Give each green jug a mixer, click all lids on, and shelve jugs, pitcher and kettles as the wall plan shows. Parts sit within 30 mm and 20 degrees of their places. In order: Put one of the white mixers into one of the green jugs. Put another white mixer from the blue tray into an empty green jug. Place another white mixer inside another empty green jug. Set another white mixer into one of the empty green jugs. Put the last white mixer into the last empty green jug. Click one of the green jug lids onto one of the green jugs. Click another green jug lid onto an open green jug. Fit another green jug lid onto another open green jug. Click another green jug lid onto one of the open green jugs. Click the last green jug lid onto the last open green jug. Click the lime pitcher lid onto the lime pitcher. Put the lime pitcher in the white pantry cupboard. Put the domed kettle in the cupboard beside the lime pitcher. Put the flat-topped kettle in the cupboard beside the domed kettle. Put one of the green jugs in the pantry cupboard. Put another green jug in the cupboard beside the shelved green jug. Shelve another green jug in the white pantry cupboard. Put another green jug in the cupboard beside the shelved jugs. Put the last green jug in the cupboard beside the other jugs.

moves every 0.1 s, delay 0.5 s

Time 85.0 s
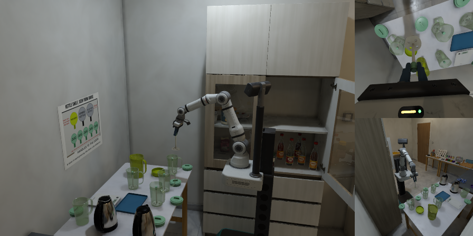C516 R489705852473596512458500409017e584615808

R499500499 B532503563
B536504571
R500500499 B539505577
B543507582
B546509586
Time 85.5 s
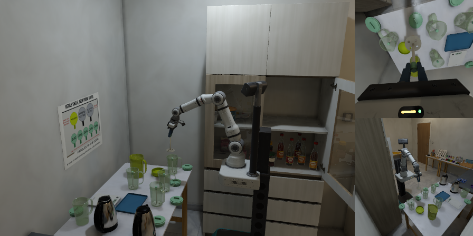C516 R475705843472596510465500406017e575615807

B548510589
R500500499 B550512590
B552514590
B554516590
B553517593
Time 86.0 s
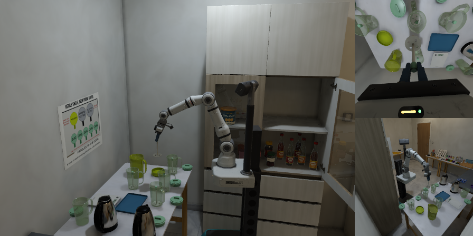C516 R448705813471596504487500401017e555615800

B555520591
B557524587
B557525589
B556525591
B557530582
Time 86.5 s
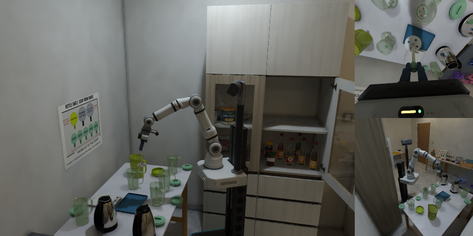C516 R422706764471596495517500401017e528615784

B555532577
B550530578
B548533573
B546537558
B542537557
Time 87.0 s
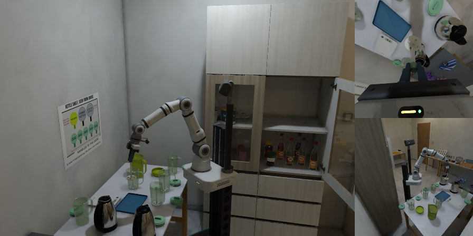C516 R412705710474595486546500411017e507615760

B538538557
B534541547
R500501498 B529542542
B524543537
B520544527
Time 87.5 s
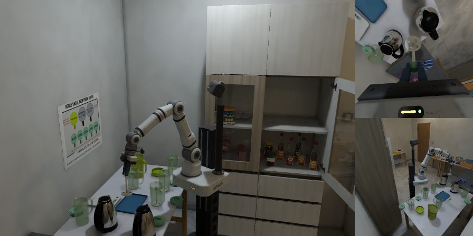C516 R414706659478596480568500426017e492615733

R500500500 B515546518
B510546510
R500499502 B505547500
hold
R500499501
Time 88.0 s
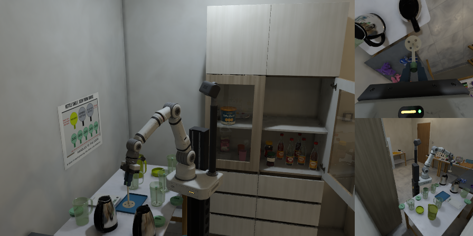C516 R423705629482596477580500439017e487615713

hold
hold
R500500500
hold
hold
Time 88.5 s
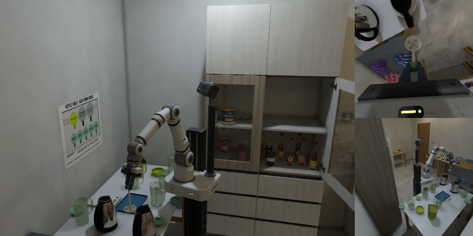C516 R425705620483596476582500443017e485615706

hold
hold
R495500503500501500500 B500500500
R487500507500503500500
R474502511500505500500
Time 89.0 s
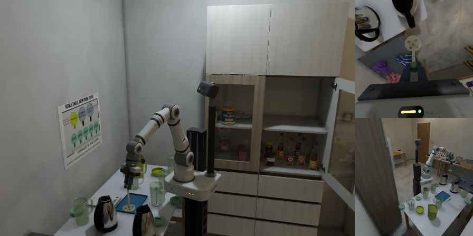C516 R424705621483596476582500442017e485615707

R467504516500507500500
R462502520500509500500
R456504522500510500500
R452506525500510500500
R451506528500510501500
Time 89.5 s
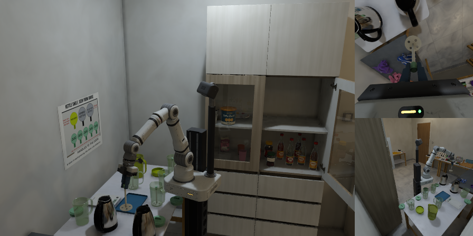C516 R418706623482596477579500439017e483615706

R452506529500511501500
R452507530500511500500
R453509531501510500500
R454510532501510500500
R456511532500510501500
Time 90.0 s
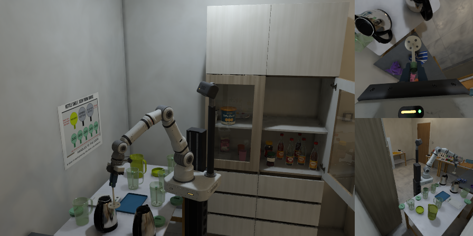C516 R397708634479596479569499428017e475618707

R457513533500510501500
R458514534500510501500
R459515535500509500500
R460515536500509500500
R462517537500509500500
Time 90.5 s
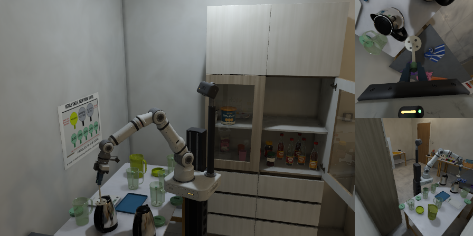C516 R373713650476596484554500416017e462623708

R463518538500509501500
R464519538500509501500
R465519539500509500500
R466519539500509500500
R469518537500508500500
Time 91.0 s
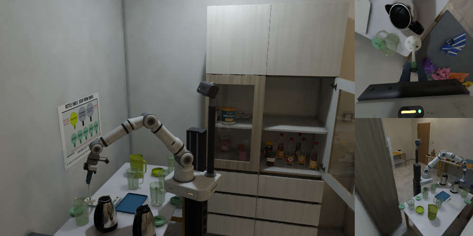C516 R354720667474596488541500409017e449630711

R473516533501507501500
R481512524501505501500
R488508515500503501500
R495503507
R499500502500501500500
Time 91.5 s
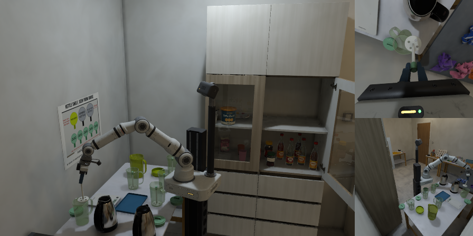C516 R333731689472596492524499403017e436640716

R500499500
hold
R500501500
R500506500
R500514500
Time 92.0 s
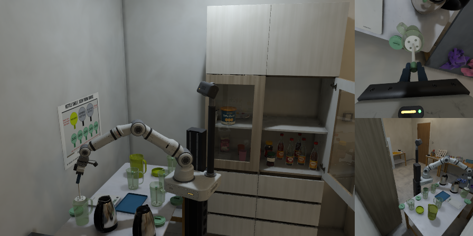C516 R326735698471596494518500402017e429646720

R500527500
R500539500
R500550500
R500554499
R500555499
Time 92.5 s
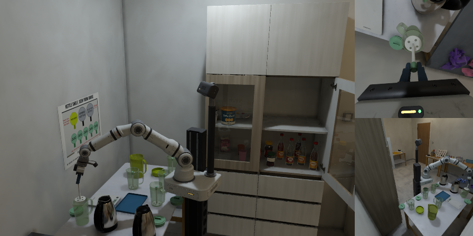C516 R326737698471596495518500402017e429647720

R500553499
R500546500
R500536500
R500524500
R500516500500499500517
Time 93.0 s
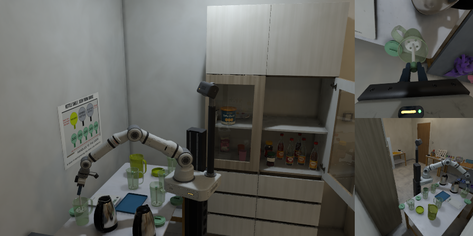C516 R326760698471596495517500402017e423655719

R500508500
R500502500500500500500
hold
hold
hold
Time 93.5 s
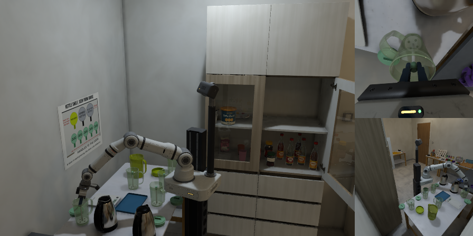C516 R326780698471596495517500402017e417667717

R500495500
R500489500
R500478501
R500469501
R500464500
R500466500
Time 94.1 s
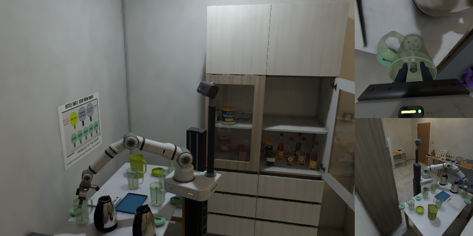C516 R326781698471596495518500402034e416669717

R500475500
R500484500
R500492500
hold
hold
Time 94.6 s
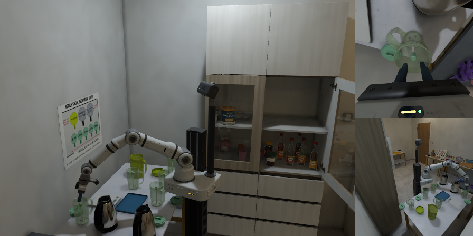C516 R326767698471596495518500402034e420662718

hold
R498500505500501500500
B500501501
B500501498
B500501495
B500501490
B500501485
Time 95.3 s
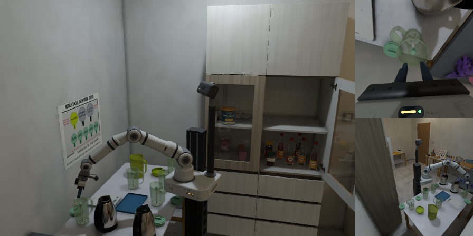C516 R326761698471596495518500402034e422658718

B500501479
B500501476
R500500501 B500500474
B500500474
B500499473
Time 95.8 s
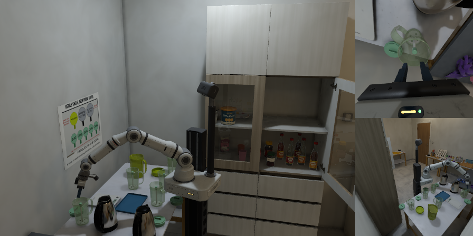C516 R325761699471596495517500401034e422658719

B501499472
B501499472
B500498472
B500498472
B500497474
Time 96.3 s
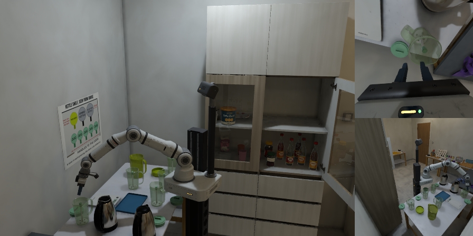C516 R324761708471596496512500401034e421658724

B500497476
B500497478
B500496481
R500500499 B500496484
B500495488
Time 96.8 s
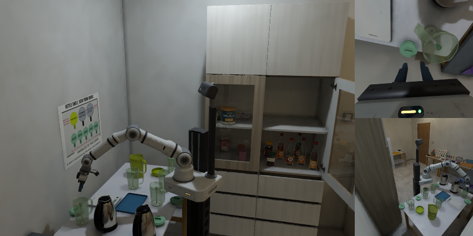C516 R322761719471596498506500400034e420658729

B500495491
hold
B500495495
B500495495
B500495494
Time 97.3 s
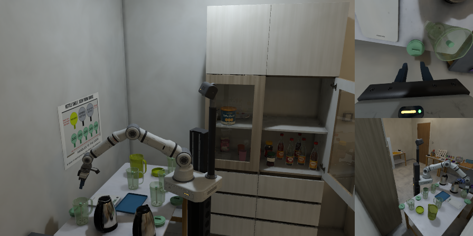C516 R321761729471596500501500400034e419658733

B501494493
B501494492
B502494492
B502494492
B502494491
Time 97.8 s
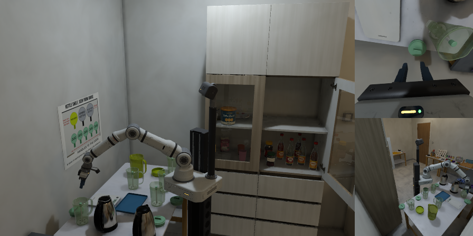C516 R321761731471596500500500400034e419658734

B502494491
B502493489
B503493489
B503493488
B503492488
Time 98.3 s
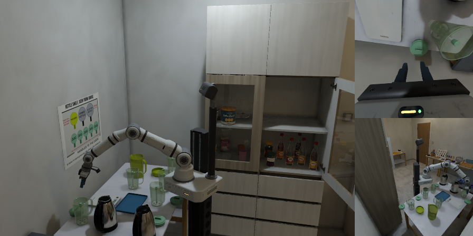C516 R321761733471596500499500400034e419658735

B503492488
B503492487
B503492487
B503491486
B503491486
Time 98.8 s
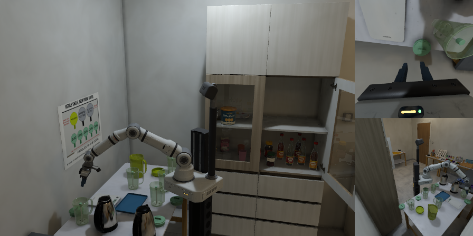C516 R321761737471596501497500400034e419658737

B503491486
B503491486
B503490486
B503490486
B503490486
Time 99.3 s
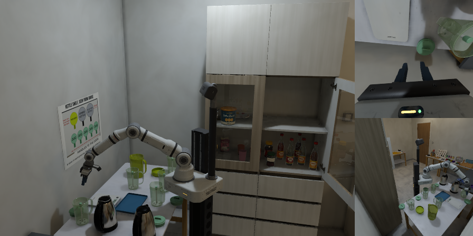C516 R321761743471596502494500400034e419658740

B503490487
B503489487
B502489487
B502489486
B503489486
